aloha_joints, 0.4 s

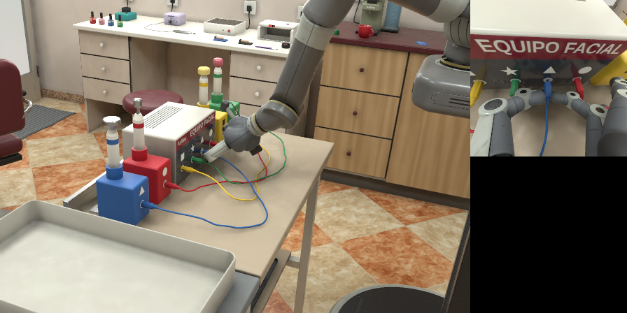R joints -52 65 -25 112 41 -36 115, 663 193 45, 76 -9 -65, -6 -100 7, 8, tips 0 -18 157, 30 115 164, 0 14 159, -30 113 166. Torso joints 867. Camera 76 1376 651, 36 -83 -42, -91 -42 5
[-0.905, 1.137, -0.431, 1.948, 0.724, -0.630, 2.013, 0.05, 0.000, -0.018, 0.157, 0.030, 0.115, 0.164, 0.000, 0.014, 0.159, -0.030, 0.113, 0.166, 0.867]

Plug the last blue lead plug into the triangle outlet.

[-1.025, 1.350, -0.448, 1.930, 1.057, -1.058, 2.202, 0.12, 0.000, -0.022, 0.157, 0.030, 0.125, 0.157, 0.000, 0.020, 0.159, -0.030, 0.125, 0.157, 0.867]
